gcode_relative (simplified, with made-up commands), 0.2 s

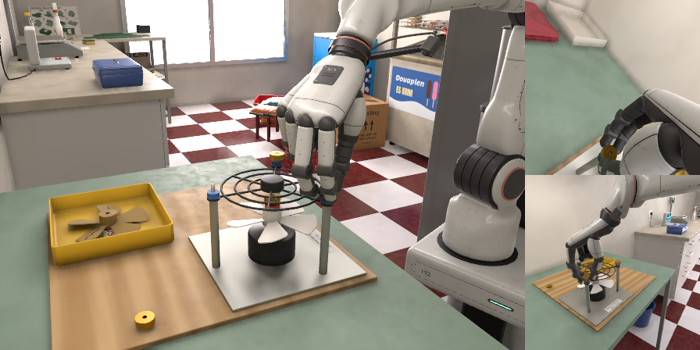R 530 -80 992, -1 1 -100, 99 13 0, 16, tips 21 48 176, 35 84 178, 9 86 178, -14 58 83, -30 58 75. Base. Camera 1065 313 1272, -65 -66 -37, -71 70 0

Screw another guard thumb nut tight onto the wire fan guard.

G91 G1 X0.4 Y0.1 Z0.0 A0.1 B-0.1 C-11.8 S0.7
M100 (thumb) -0.1 -3.9 1.9
M100 (index) 0.3 1.8 0.0
M100 (middle) -0.2 1.3 0.2
M100 (ring) -0.4 0.4 -1.3
M100 (little) -0.7 1.0 -1.9
